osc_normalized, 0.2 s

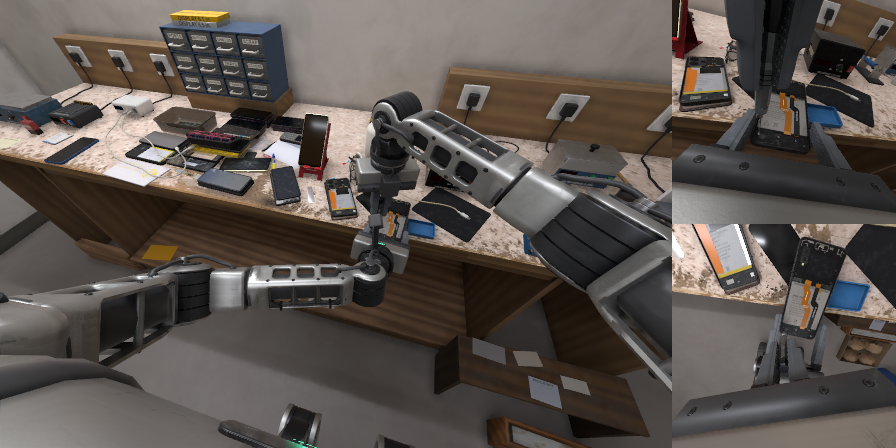R 516 35 115, 0 0 -100, 35 -94 -1, 11. L 526 6 38, 92 -9 -37, -10 -99 0, 74. Camera 116 21 508, 64 18 -75, 27 -96 0

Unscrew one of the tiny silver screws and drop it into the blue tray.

[0.002, 0.000, -0.005, 0.002, -0.006, 0.701, 1.00, 0.000, 0.000, 0.000, 0.000, 0.000, 0.000, -0.17]
